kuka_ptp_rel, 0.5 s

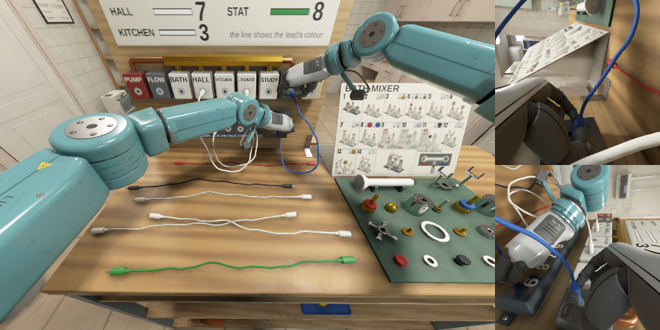R joints 119 33 -92 68 118 -45 -75, 717 -130 242, 69 7 -72, -1 100 8, 3, tips 19 33 107, 19 57 108, 7 45 62. L joints 106 1 -97 53 97 -26 -54, 716 -111 111, 69 -11 -71, 3 99 -12, 3, tips 18 -34 107, 19 -58 108, 7 -45 62. Torso joints 202. Base. Head 0 41. Camera 197 0 413, 75 0 -66, 0 -100 0

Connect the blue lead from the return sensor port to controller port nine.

R: PTP_REL {A1 -0.76, A2 -1.07, A3 0.63, A4 -2.37, A5 0.47, A6 -0.62, A7 -1.56}
R: GRIP(0.0)
L: PTP_REL {A1 -0.83, A2 -0.86, A3 1.53, A4 -2.57, A5 1.41, A6 -0.98, A7 -3.29}
L: GRIP(0.0)
